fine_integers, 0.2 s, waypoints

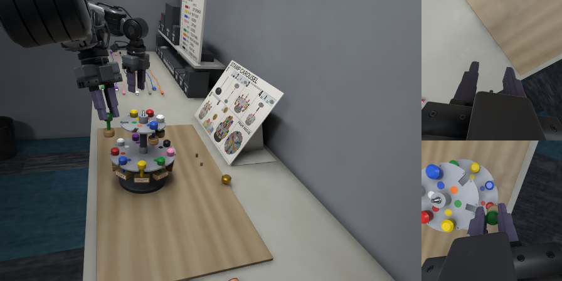R 162 -160 225, 22 -31 -93, -82 -58 0, 21. L 222 213 170, 0 0 -100, -65 -76 0, 40. Base. Camera 246 -852 537, 23 85 -48, 97 -20 11
16170,-16026,22549,25950,-13450,5054,2052,22218,21298,17038,-29481,10818,27,3996,0,0,0

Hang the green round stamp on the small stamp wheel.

16761,-15781,22550,25968,-13436,5050,45,22213,21301,17042,-29481,10818,27,3996,-11,1,0
